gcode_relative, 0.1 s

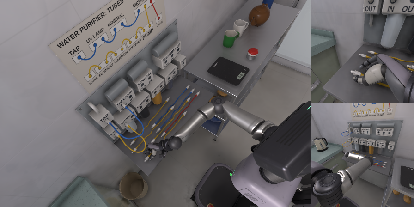R 508 211 823, 0 71 -71, 100 0 0, 12, tips 12 22 105, 13 57 105, 5 37 63, -8 33 55. Base. Camera 211 270 1786, 43 -31 -85, -75 -65 -15

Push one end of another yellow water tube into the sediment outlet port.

G91 G1 X-0.2 Y-0.2 Z-3.5 A0.0 B0.0 C0.0 S11.7
